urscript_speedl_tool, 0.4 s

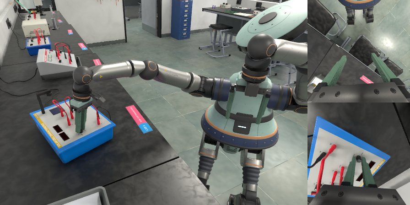R -300 535 681, -20 98 -8, -39 -15 -91, 17. L 283 398 558, 0 100 0, 95 0 -32, 80. Camera 647, 0 52 85, 100 1 0

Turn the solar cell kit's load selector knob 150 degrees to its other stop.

speedl(in_tool([-0.001, -0.001, 0.000, -0.02, 0.00, 1.96]), a=5) # right
rq_move(255) # right
speedl(in_tool([0.000, 0.000, 0.000, 0.00, 0.00, 0.00]), a=5) # left
rq_move(0) # left
